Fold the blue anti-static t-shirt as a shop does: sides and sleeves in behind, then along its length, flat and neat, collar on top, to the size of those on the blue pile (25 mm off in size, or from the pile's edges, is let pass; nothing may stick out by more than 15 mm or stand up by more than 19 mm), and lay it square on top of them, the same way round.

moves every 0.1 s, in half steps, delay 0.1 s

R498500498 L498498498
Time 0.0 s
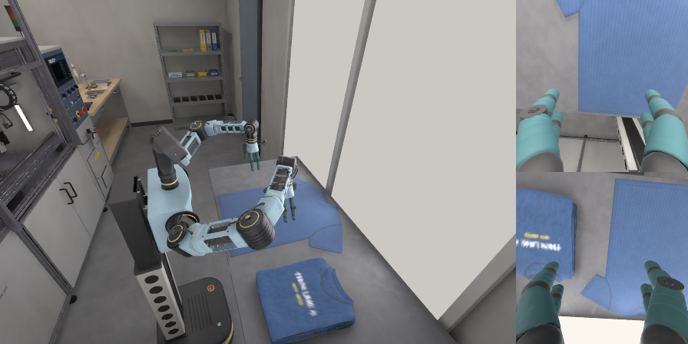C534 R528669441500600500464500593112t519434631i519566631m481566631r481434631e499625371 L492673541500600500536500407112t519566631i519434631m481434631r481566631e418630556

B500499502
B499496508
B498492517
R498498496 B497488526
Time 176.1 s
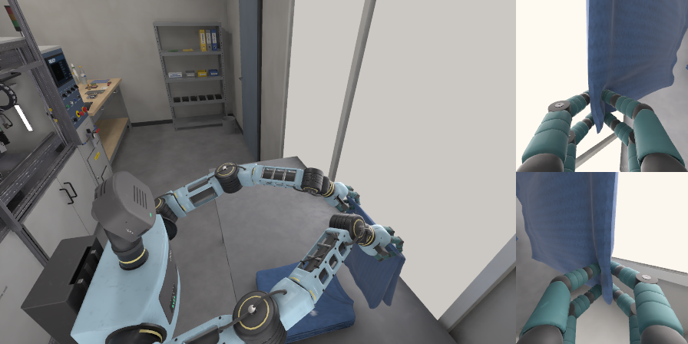C534 R602640366578559519557419514003t517493630i519512632m481513633r481494629e501622306 L589640417578559520443581486000t519505629i519488633m481489633r481508631e473621430

R504526502502500494500 L506526502
R502526500 L504526502
R502524500 L502524502502500498500
R500520498502500498500 L498520500
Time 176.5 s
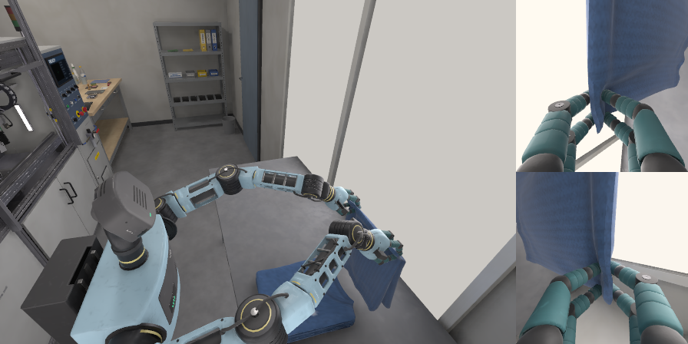C534 R603645367580557520555418514003t517493630i519512632m481513633r481494629e502625306 L591645418580557520445582486000t519505629i519488633m481489633r481508631e474623431

R496516498 L498516498
L496510498500500498500
R496504496
R496500496
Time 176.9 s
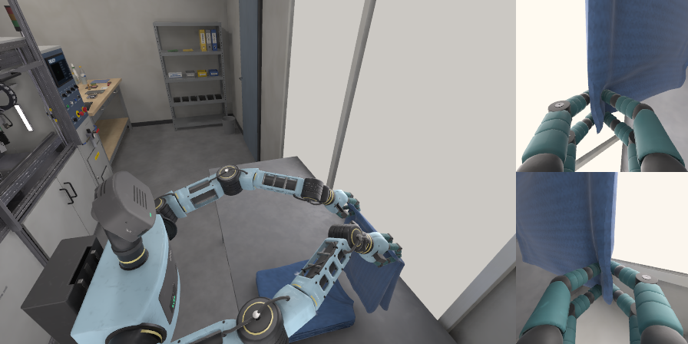C534 R604647367580556520554417513003t517493630i519512632m481513633r481494629e503626305 L591648418580556520446583486000t519505629i519488633m481489633r481508631e474625432

hold
hold
hold
hold
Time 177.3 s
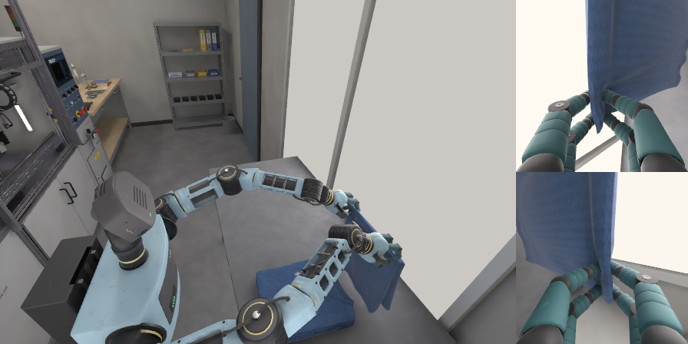C534 R604648367580556520554417513003t517493630i519512632m481513633r481494629e503626305 L591648418580556520446583486000t519505629i519488633m481489633r481507631e474625432

R494498496 L496496498
R494496494 L494496498t499475485
hold
hold
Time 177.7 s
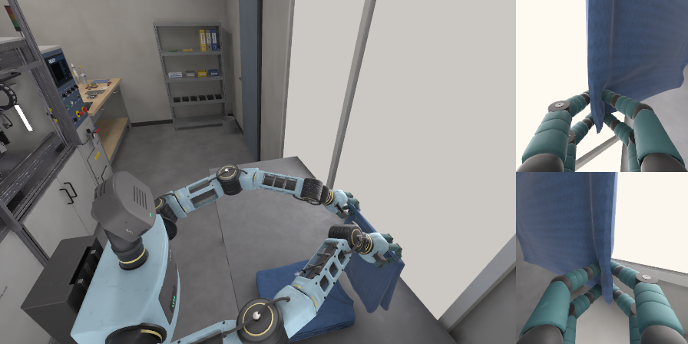C534 R604647367580556520554417513003t517493630i519512632m481513633r481494629e503626304 L591648418580556520446583486001t519505629i519488633m481489633r481507631e474625432

hold
Lt500475484
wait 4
R494510498 L496508498
R494520498 L494518498
R492528496 L492528498
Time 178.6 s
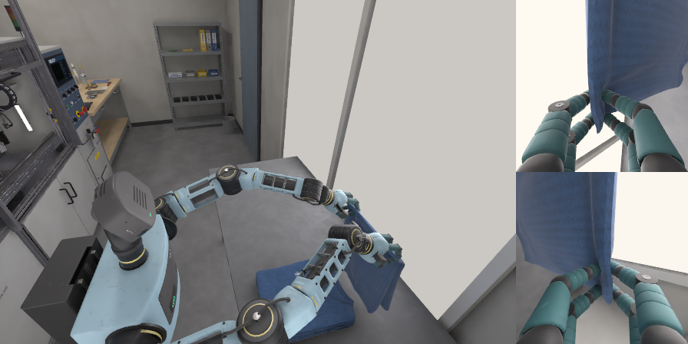C534 R603648367580556520554417513003t517493630i519512632m481513633r481494629e503626304 L591648418580556520446583486000t519504629i519488633m481489633r481507631e474625432

R490530496 L490530498
R486528495 L488530497
R482528495e503502484 L482528497
R472524493 L474524495
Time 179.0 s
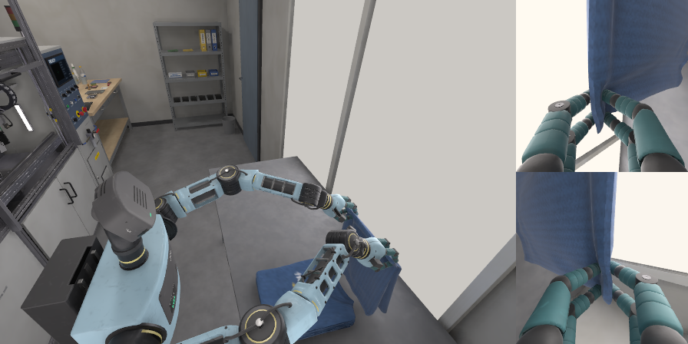C534 R603653367580556520554417513003t517493630i519512632m481513633r481494629e504628301 L590653418581556520446583487000t519504629i519488633m481489633r481507631e473626434

R463522490 L464522492
R455520488 L455520490
R449522486 L449520488
R447522487 L449522486
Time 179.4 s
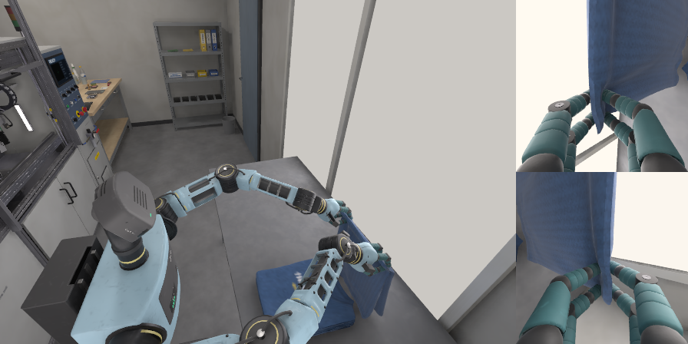C534 R597658366581556520554417513003t517493630i519512632m481513633r481494629e504626295 L585658417581555520446583487000t519504629i519488633m481489633r481507631e470627439

R449524486 L449524486500500502500
R449526486500500502500 L449526486
R447528485 L447528487498500504500
R447530485500500504500e499498470 L447530487
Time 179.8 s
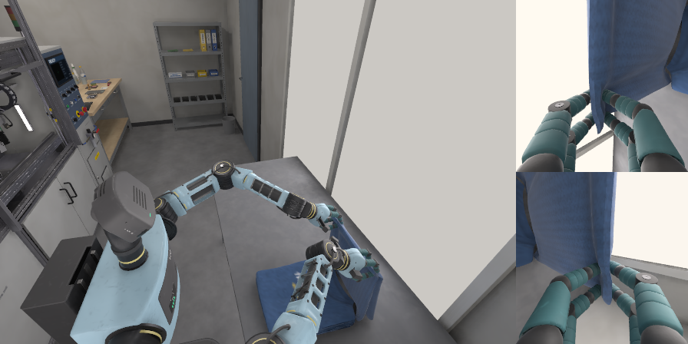C534 R589662364581556520554417513003t517493630i519512632m481513633r481494629e505626287 L576662415580556520446583487000t519504629i519488633m481489633r481507631e467627445

R447532485e499500474 L445532487
R447534485e499500478 L445536487500500502500
R447538487498500502500 L447538487
R447540487 L447542487500500502500
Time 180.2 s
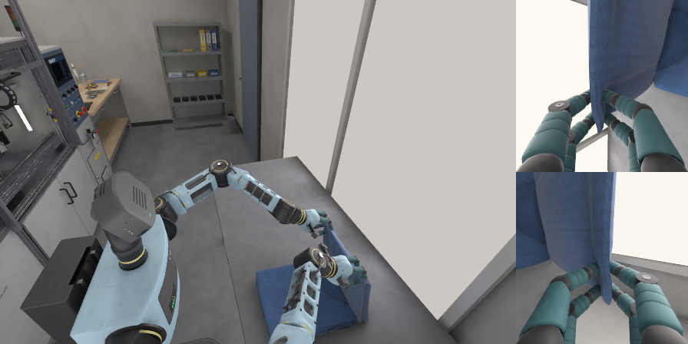C534 R580668361580557520555418513003t517493630i519512632m481513633r481494629e504625281 L567668413580557520445582486000t519504629i519488633m481489633r481507631e463629449

R447544487 L447542487e487506515
R447546485500502502500 L447544487498500504500
R447546485 L449544486
R449546484500500504500 L449546486
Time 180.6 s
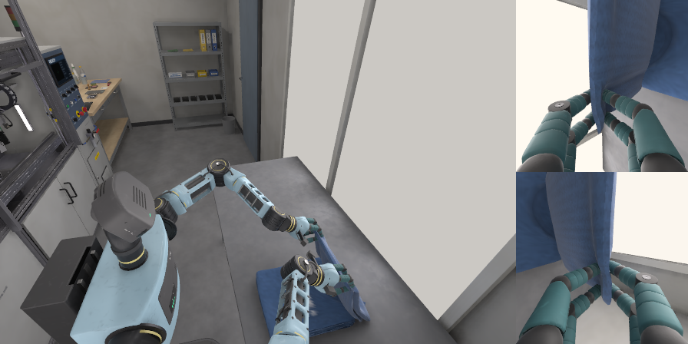C534 R571675359579558520556418514003t517493630i519512632m481513633r481494629e504627277 L558675410579558520444582486000t519505629i519488633m481489633r481507631e460630452

R449546486 L447548487500500502500
R449548486e502514494 L447548487500500502500
R449548486 L449548486
R449548488500500502500 L451548488500500502500
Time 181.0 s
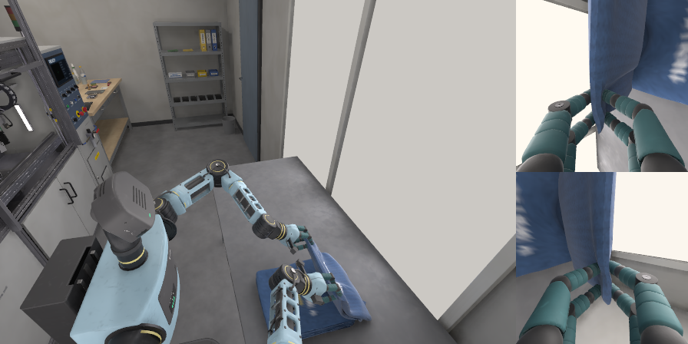C534 R562684357578559520557419514003t517493630i519512632m481513633r481494629e504630274 L549684408578559520443581486000t519505629i519488633m481489633r481507631e459633455

R449550488 L451548488
R451548486 L451548486500500502500
R451548486500502502500 L451550486
R453548486e502518502 L451548486498500504500
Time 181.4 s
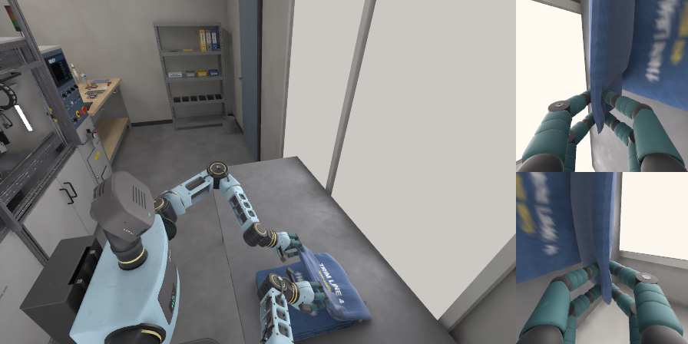C534 R554693355578560520558420514003t517493630i519512632m481513633r481494629e504633272 L541693406578559520442580486001t519505629i519488633m481489633r481507631e458637456

R453546488498500502500 L451548488
R453546488498500502500 L453546488
R453544488498500504500 L453544488500500502500
R455544488 L455542488500500504500
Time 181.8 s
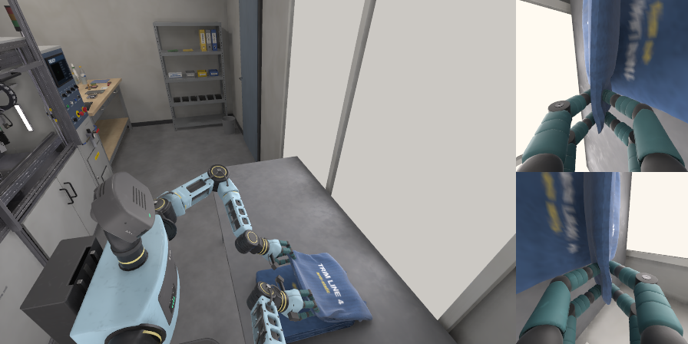C534 R546701353577561519559420515003t517493630i519512632m481513633r481494629e505637272 L533701404577561519441579485001t519505629i519488633m481489633r481507631e457641457

R455542488500500504500 L455542488
R457540488500500504500 L457540488498500504500
R459540488500500504500e502518504 L457540488
R459538488 L459538490498500504500
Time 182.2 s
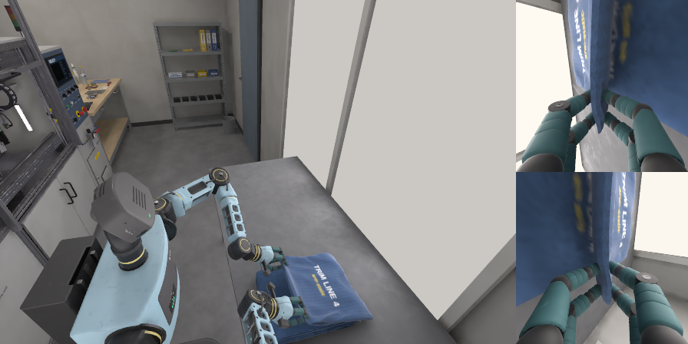C534 R538709351576562519560422515003t517493630i519512632m481513633r481494629e505641272 L525709402576562519439578485001t519505629i519488633m481489633r481507631e457645457

R459536490498502504500 L459534490e510502492
R461532490 L461532490e525478479
R463530490 L463530490500500502500e535462472
R463526490 L465526490e540454462
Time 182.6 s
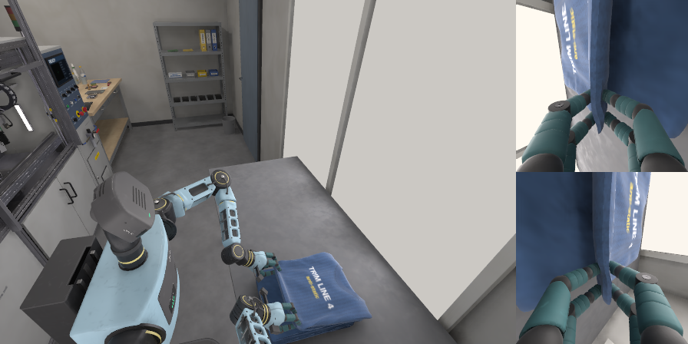C534 R531715349575564518562423515003t517493630i519512632m481513633r481494629e505644273 L519716400575564519438577484001t519505629i519488633m481489633r481507631e458646455

R466524492 L466524492e540454458
R468522492 L468520492e538460456
R470518491 L470518493e532468460
R472514491 L472514493e528476461
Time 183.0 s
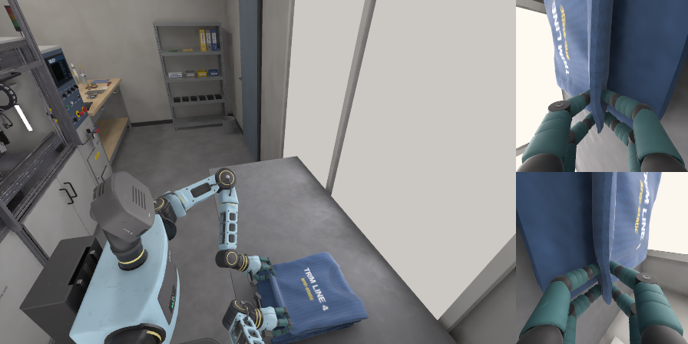C534 R526720348574564518562423516003t517493630i519512632m481513633r481494629e505648275 L513720399575564518438577484001t519505629i519488633m481489633r481507631e465638449

R476512493 L474514495e522484467
R484508495 Lr500461469e513492479
Rm500456466
hold
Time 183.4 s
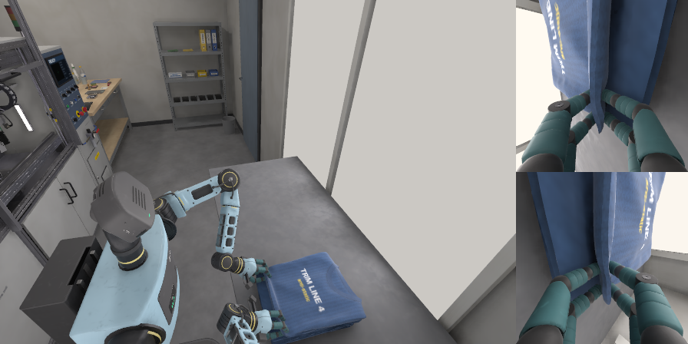C534 R522722347575564518562423515003t517493630i519512632m481513633r481494629e505650275 L509722398575564519438577484001t519505629i519488633m481489633r481507631e469635443

R496502500
hold
L496502498
R494502498 L492502498
R490502496 L490502496
R486502497 L486502497e506496490
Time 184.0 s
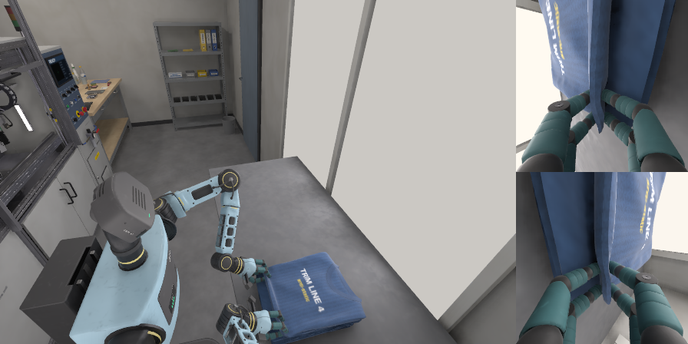C534 R522723347575564518562423515003t517493630i519512632m481513633r481494629e505650275 L509723398575564519438577484001t519505629i519488633m481489633r481507631e470635443

R484502495 L482504495
R482502495 L482504495
R482502495 L480504495e506498492
R484504495 L482504495
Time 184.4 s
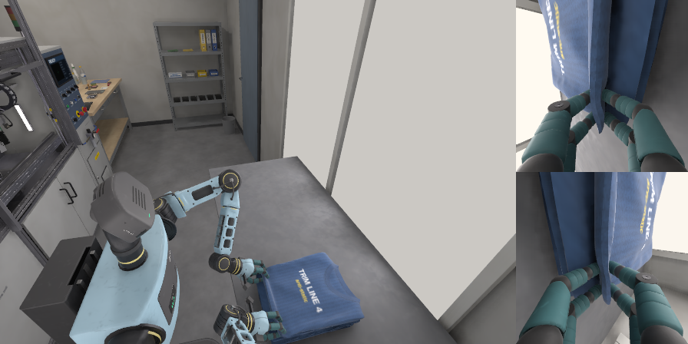C534 R519723346575564518562423515003t517493630i519512632m481513633r481494629e505651275 L507723397575564519439577484001t519505629i519487633m481489633r481507631e470634441

R486504495 L486504495
L490504496
hold
hold
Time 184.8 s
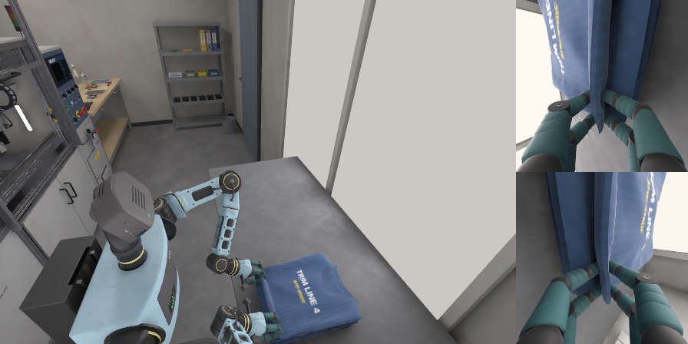C534 R517723346575564518562423515003t517493630i519512632m481513633r481494630e505651275 L505723397575563519439577484001t519505629i519487633m481489633r481507631e471634440

hold
Rt502523486i500462473m500461471r500531477 Lt500479487i500541470m500540470r500465474
Rt502503496i500484490m500483489r500509493 Lt500499497i500518488m500517488r500488491
Rt502478501i500514499m500513498r500479502 Lt500524502i500487497m500485497r500519500
Rt501473501i500526499m500525498r500468501 Lt500532502i500475498m500474498r500530501
R498500500500498500500t501469502i500529500m500529499r500467501 Lt499531502i500471499m500471499r500534501
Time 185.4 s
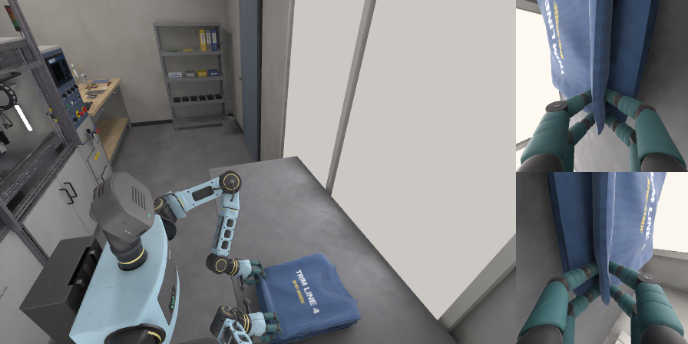C534 R517723345575564518562423515007t518490629i519513631m481514631r481490629e505651275 L505723397575564519438577484007t519510629i519487631m481487631r481509629e471634440

Rt500469501i500518500m500518500r500468500 Lt499531501i500481500m500482500r500532500
Rt500469500i500507500m500506500r500468500 Lt500532500i500493500m500493500r500533499
Rt500468499i500501500r500468499 Lt500533499i500499500m500499500r500534499
Rt500467499i500499500r500467499 Lt500534499i500501500r500534499
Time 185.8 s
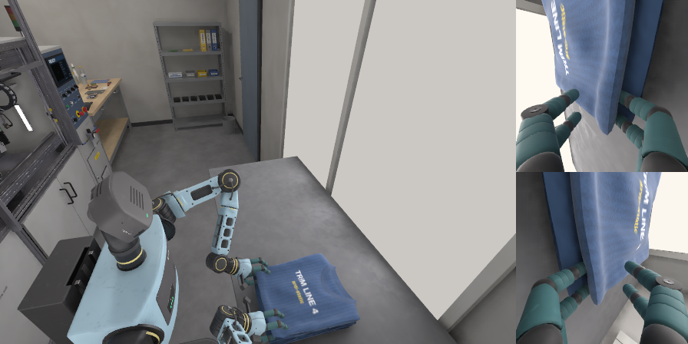C534 R517721346575563519561422515048t518475629i519539631m481539631r481475629e505650274 L505721397575563519439578484047t518524629i519461631m481461631r481524629e471633440

Rt500467498r500466498 Lt500535498r500535498
Rt501466498r500465498 Lt500535498r500536498
Rt501465498r500464498 Lt500536497r500537497
Rt501465497r500463497 Lt500537497r500538497
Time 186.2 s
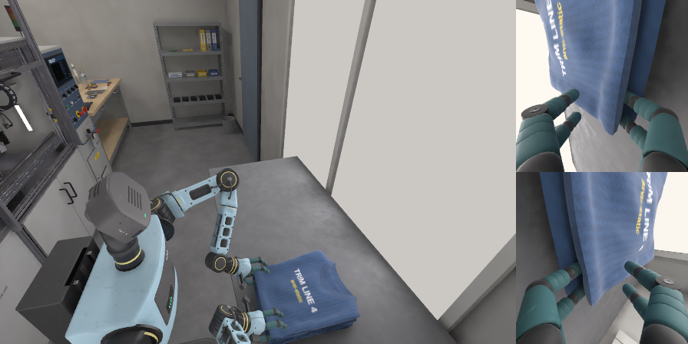C534 R517720346575563519561422515052t518470629i519538631m481538631r481470629e505650274 L504720396575563519439577484052t518530629i519462631m481462631r481530629e471633441

Rt500464497r500462497 Lt500538497r500539497
Rt500463497r500461497 Lt500539496r500540496
Rt500462496r500461496 Lr500541496
Rr500461496 Lr500541495
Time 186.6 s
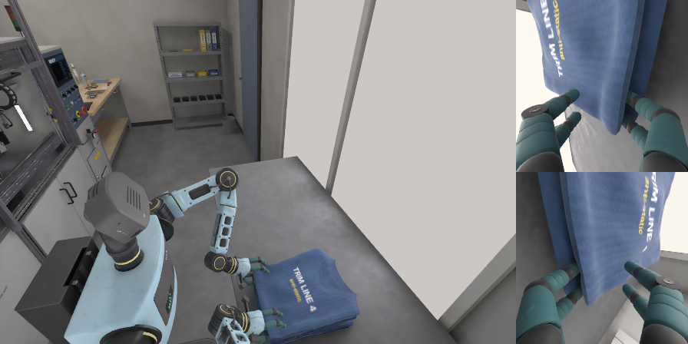C534 R516719346575563519561422515055t519467630i519538631m481538631r481467629e505650274 L504720396575563518439577484055t518533629i519462631m481462631r481533629e470632441

Rr500462495
R516506503 L516506503500500500500t500529497i500502500m500502500r500533495
Rt500499500r500477495 Lt500496502r500513497
Rt500523505r500501501 L506484500t500475505r500483504
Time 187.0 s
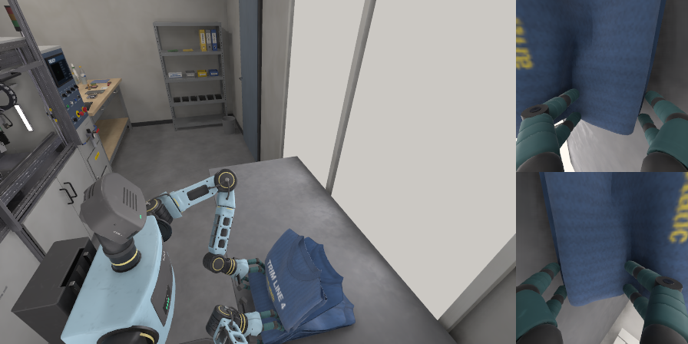C534 R515722345574565518563424516089t518433626i519538631m481539631r481437628e505651274 L503722396574565518437576484089t518567626i519462631m481462631r481566627e470634441

Rt500527505r500524505 Lt500473504r500472505
Rt500521502r500529505 Lt500476501r500473503
Rt500513500r500523503 Lt500483500r500483501
Rt500508500 Lt500489499r500491500
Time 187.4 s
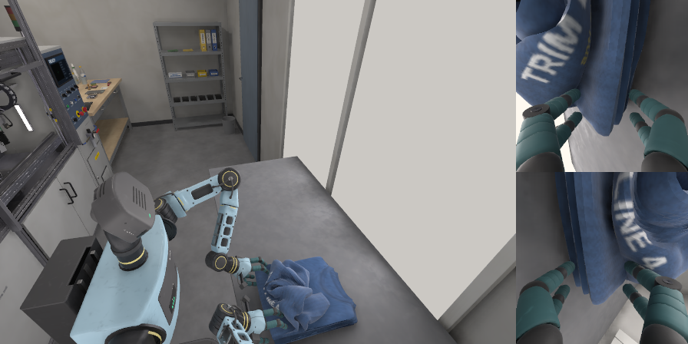C534 R516719346574564519562423516063t519458631i519538631m481538631r481449631e505650274 L504720396575564518438577484061t518541631i519463631m481463631r481545631e470632441

Rt500505500 Lt500493499
R500502500
Rt500501500 Lt500498500
Rt500499500 Lt500499500
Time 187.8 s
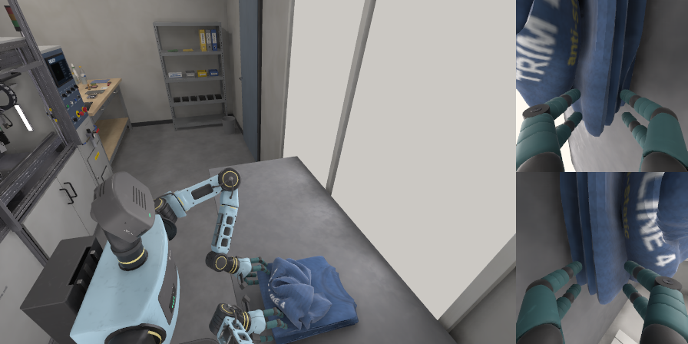C534 R517720346574564519562423516056t519466631i519538631m481538631r481461632e505650274 L504720396574564518438577484052t518532630i519463631m481463631r481537631e470632441

Lt500500501
Rt500498500 Lt500501501
Lt500502500
Rt500498500
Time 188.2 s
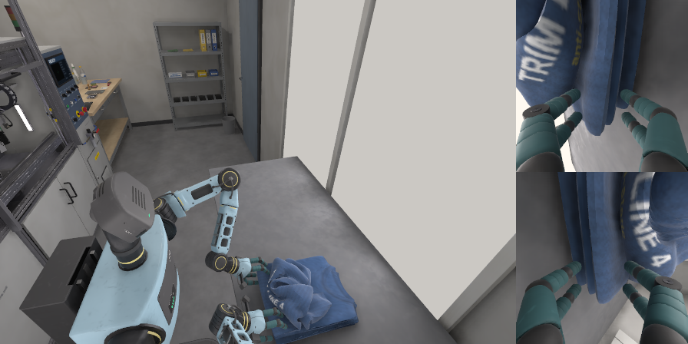C534 R517720346574564519562423516057t519464631i519538631m481538631r481461632e505650274 L504720396575564518438577484053t518533631i519463631m481463631r481537631e470632441

Lt500501500
Rt500499499
hold
Lt501500500
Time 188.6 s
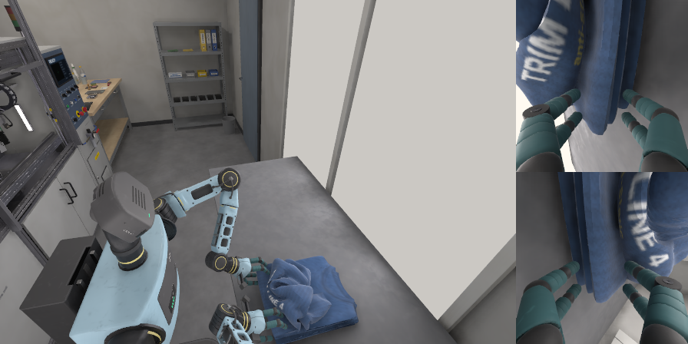C534 R517720346574564519562423516060t519462631i519538631m481538631r481461632e505650274 L504720396575564518438577484056t518536631i519463631m481463631r481537631e470632441

hold
hold
Lt500499499
Rt500501501
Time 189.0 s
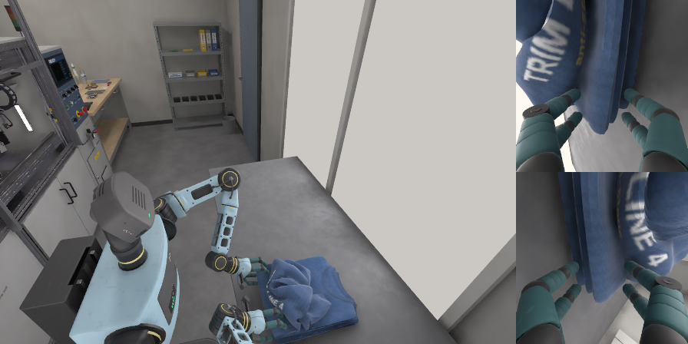C534 R517720346574564519562423516060t519461630i519538631m481538631r481461632e505650274 L504720396575564518438577484058t519537631i519463631m481463631r481537631e470632441

hold
Lt499498500
hold
Lt499497500
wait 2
Lt500498500
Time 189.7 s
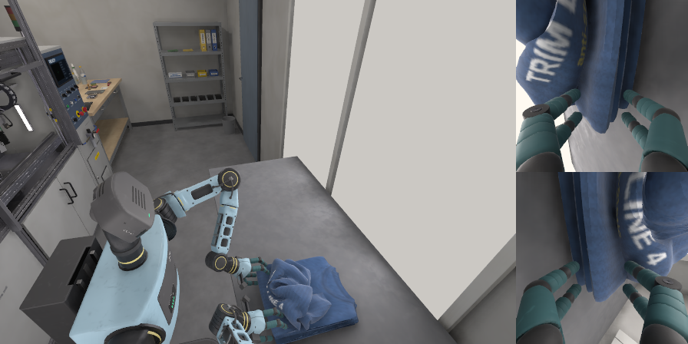C534 R517720346574564519562423516060t519462631i519538631m481538631r481461632e505650274 L504720396575564518438577484057t518536631i519463631m481463631r481537631e470632441

hold
hold
Lt501501500
hold
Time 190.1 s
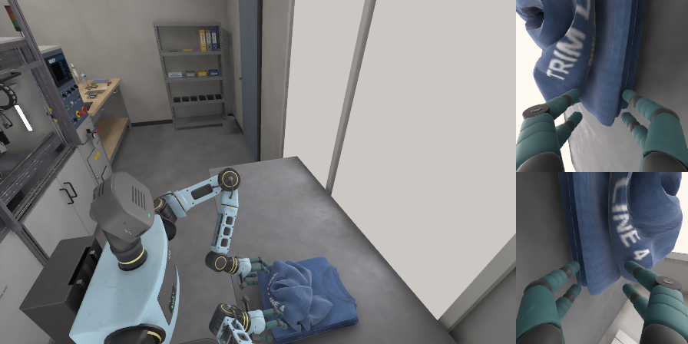C534 R517720346574564519562423516059t519462631i519538631m481538631r481461632e505650274 L504720396575564518438577484055t518535631i519463631m481463631r481537631e470632441

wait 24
R498498500 L498498500
R498496500 L498496500
R500494500 L500494500
R502492500 L502494500
R504494500 L504494500
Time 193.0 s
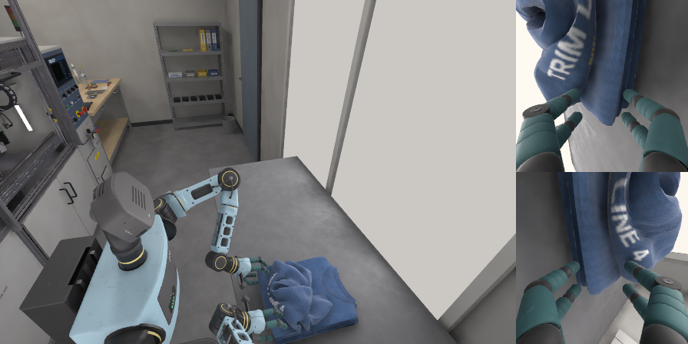C534 R517719346574564519562423516059t519462631i519538631m481538631r481461632e505650274 L504720396575564518438577484056t519536631i519463631m481463631r481537631e470632441

R506496502 L506496502
R508496502 L508496502
R510498504 L508498504
R510498504 L510498504
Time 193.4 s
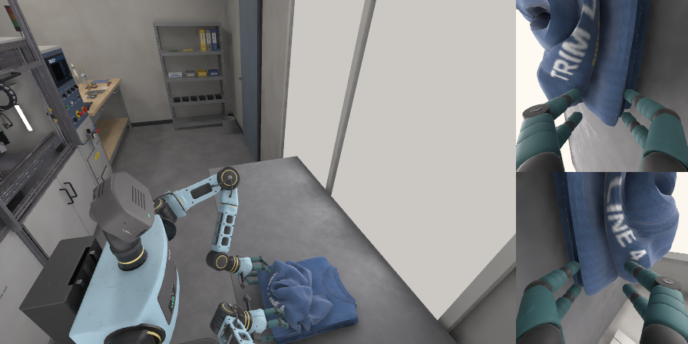C534 R518719346574564519562423516059t519462631i519538631m481538631r481461632e505649274 L505719397574564518438577484057t519537631i519463631m481463631r481537631e470631442

R510498502 L510500504t499499500
R510498502 L510500502
R510500502 L510498502t499499501
R510500504 L510498502
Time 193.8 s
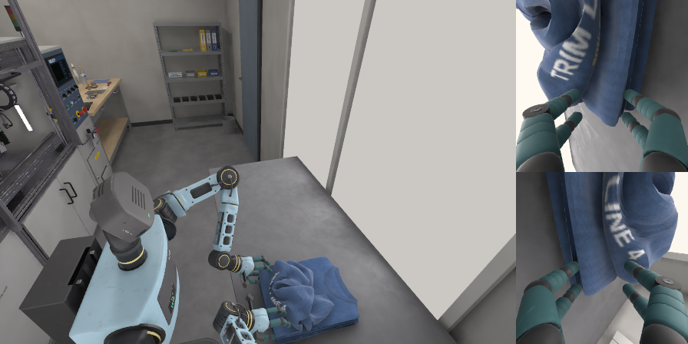C534 R520718346574564519562423516059t519462631i519538631m481538631r481461632e505649273 L507719397575564518438577484057t518537631i519463631m481463631r481537631e469631442

R508500502r500501499 L508498502
L504500502
R502500500t500499500 Lt501498500
L500500500
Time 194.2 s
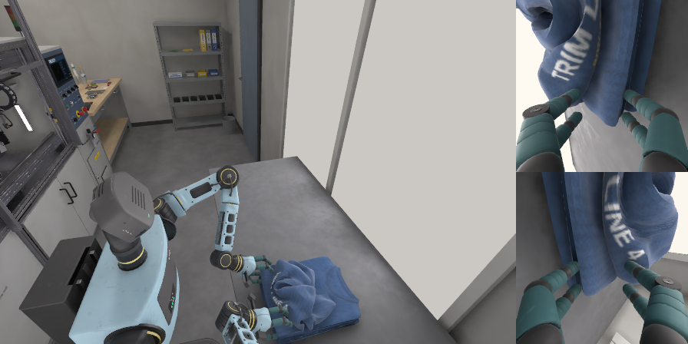C534 R521718347574564519562423516059t519462631i519538631m481538631r481462631e505649273 L509719398574564518438577484057t518537632i519463631m481463631r481537631e469630442

Lt501498499
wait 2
R498498500e502492504 L500496500
R498494500 L498492500
R498492500 L498490500
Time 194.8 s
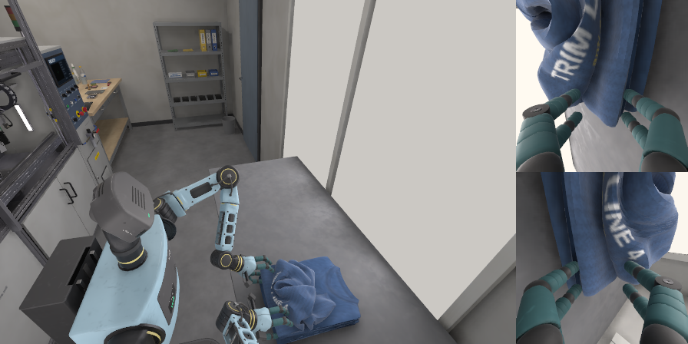C534 R522718347574564519562423516060t518462631i519538631m481538631r481462631e505648273 L509719398575564518438577484056t519536631i519463631m481463631r481537631e469630442

R498492500 L498490498t499500500
R500492500 L500490498t500501500
R502492500 L502492500
R506494500 L506494502
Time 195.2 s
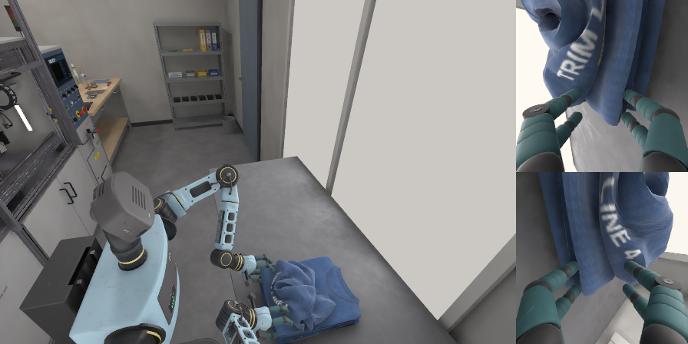C534 R522717347574564519562423516060t518462631i519538631m481538631r481462631e505647273 L509717398575564518438577484056t519536631i519463631m481463631r481537631e469629442

R508496502 L508496502
R510498502 L508498502
R510498502 L508500502
R508500502 L508500504
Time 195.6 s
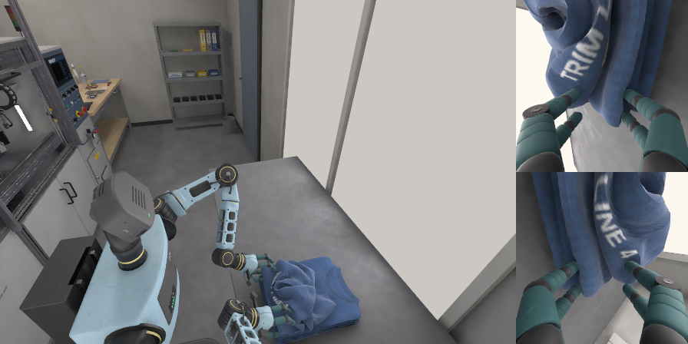C534 R523717347574564519562423516060t518462631i519538631m481538631r481462631e505647273 L511717398575564518438577484056t519536631i519463631m481463631r481537631e468628443

R508500502 L510500504
R508502502 L508502502
R508500502 L508502502
R504500502
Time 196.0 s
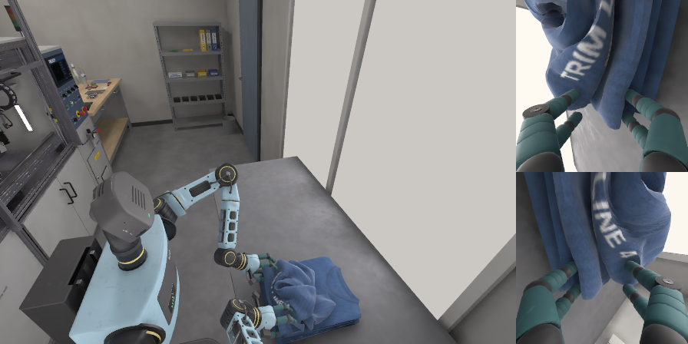C534 R525717348574564519562423516060t518462631i519538631m481538631r481462631e505647273 L513717399575564518438577484056t519536631i519463631m481463631r481536631e468628443

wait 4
R500500500
R500500502 L500500500
Lr500501500
R500500502
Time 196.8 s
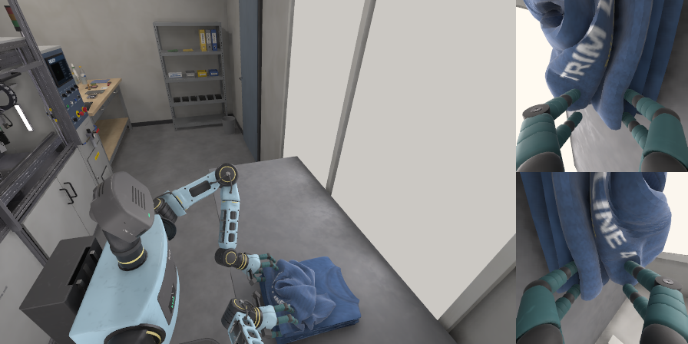C534 R526717348574564519562423516060t518462631i519538631m481538631r481462631e505647273 L513717399575564518438577484056t519536631i519463631m481463631r481536631e468628443

Rt500500499
hold
L498500500t499501501
Rt500500501
Rt500500501
R498498500 L498498500
R496494500 L496496500
R494490498 L496492500
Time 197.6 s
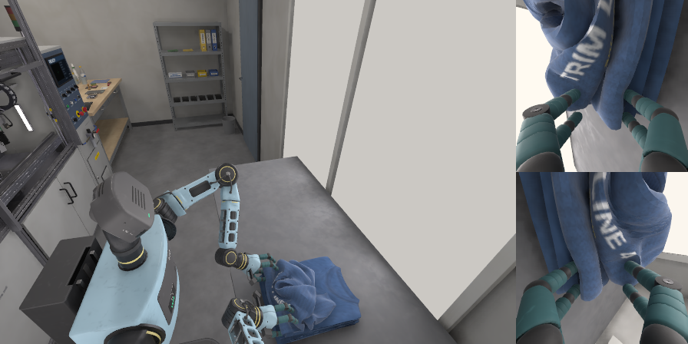C534 R526717348574564519562423516060t518462631i519538631m481538631r481462631e505647273 L513717399575564518438577484057t518536632i519463631m481463631r481536631e468628443

R494488498 L494488498
R494488498 L494486498
R494486498 L494486498t501500499
R496486498 L496484498
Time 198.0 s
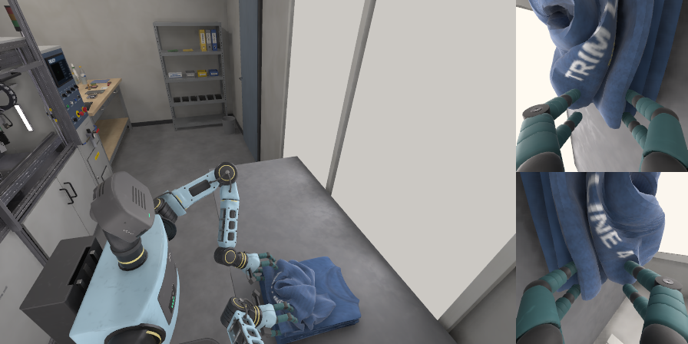C534 R525715348574564519562423516060t518462631i519538631m481538631r481462631e505646273 L513715399575564518438577484057t518537632i519463631m481463631r481537631e468627443

R496486498 L496484498
R498486498e500488500 L498486500
R498486498 L498488500
R500488500 L500490500
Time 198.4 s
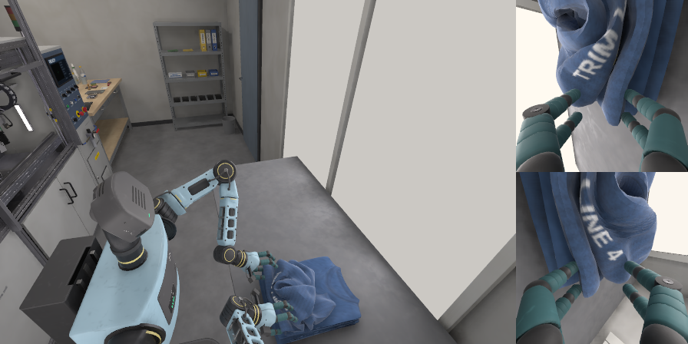C534 R525713348574564519562423516060t518462631i519538631m481538631r481462631e505645272 L512713399575564518438577484057t519537631i519463631m481463631r481537631e467625444

R500492500 L500492500
hold
L498496498
hold
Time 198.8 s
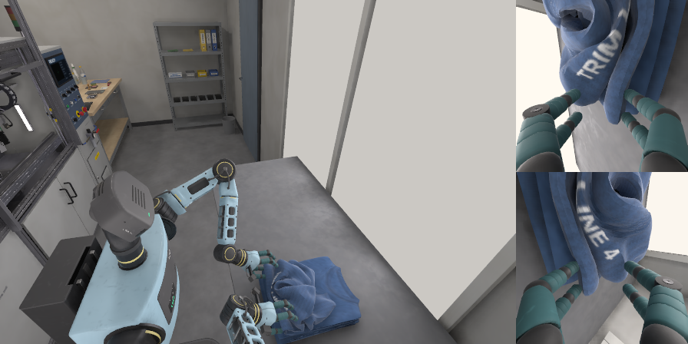C534 R525711348574564519562423516060t518462631i519538631m481538631r481462631e505643272 L513712399575564518438577484057t519537631i519463631m481463631r481537631e466624444

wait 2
R498500500 L500500500
R500502500 L500502500
R502504500 L502506500
R502506500 L502508500
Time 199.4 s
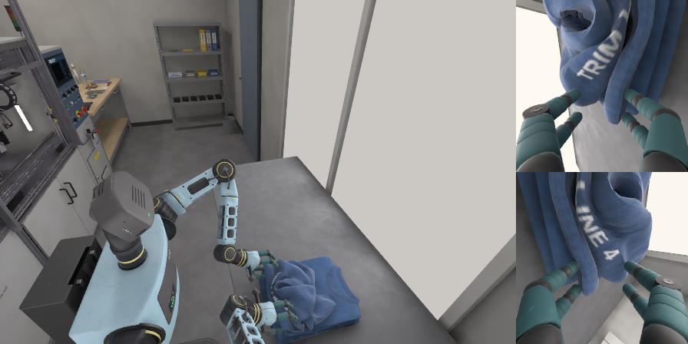C534 R525712348574564519562423516060t518462631i519538631m481538631r481462631e505644272 L513712399575564518438577484057t519537631i519463631m481463631r481537631e466624444

R504508500 L504508502
R504508502 L504506502
R504508502 L504506502
R504506502 L504506502e496514510
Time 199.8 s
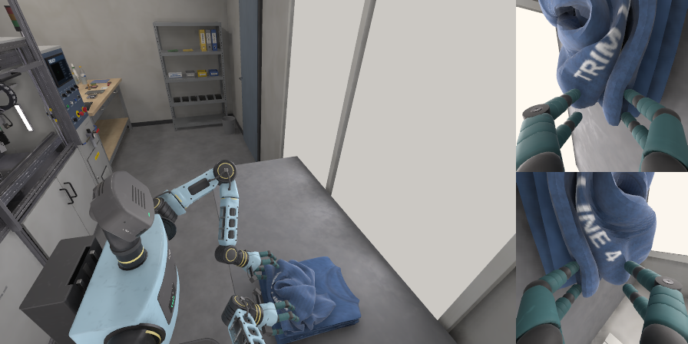C534 R526713349574564519562423516060t518462631i519538631m481538631r481462631e505644272 L514713399575564518438577484057t519537631i519463631m481463631r481537631e467625444

R504504500 L504506502e495520512
R502502500 Le493518516
hold
hold
